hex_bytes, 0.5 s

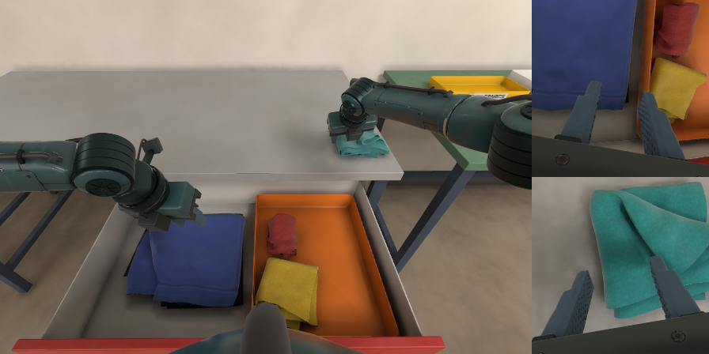R 229 416 615, 15 84 53, 98 -18 1, 54. L -144 392 299, 24 92 30, 97 -19 -17, 36. Base. Head 0 43. Camera 639, 0 68 73, 100 0 0

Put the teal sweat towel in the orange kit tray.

7A57E5894800800800814800800800800800800ABA800800800800800
